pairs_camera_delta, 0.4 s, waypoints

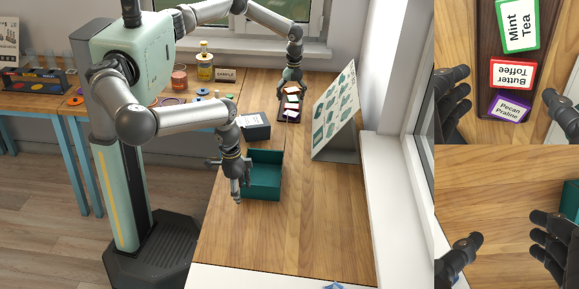R 73 152 1395, 19 80 57, 18 -60 78, 54, tips 0 -36 145, 23 34 147, 0 35 147, -23 35 147. L 349 -231 2029, 1 84 54, 98 9 -16, 83, tips 0 51 145, 23 -49 147, 0 -50 147, -23 -49 147. Base. Camera 1913, -3 -80 -60

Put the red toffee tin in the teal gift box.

R: position x=+0 y=+0 z=+0 rotation rx=+0.1 ry=+0.0 rz=+0.0 grip=-1 thumb thumb_x=+0 thumb_y=+0 thumb_z=+0 index index_x=+0 index_y=+0 index_z=+0 middle middle_x=+0 middle_y=+0 middle_z=+0 ring ring_x=+0 ring_y=+0 ring_z=+1 | L: position x=+11 y=+37 z=+26 grip=-2 thumb thumb_x=+0 thumb_y=-1 thumb_z=+0 index index_x=+0 index_y=+0 index_z=+0 middle middle_x=+0 middle_y=+1 middle_z=+0 ring ring_x=+0 ring_y=+1 ring_z=+0 | base forward=+0 left=+0 turn_left=+0.0
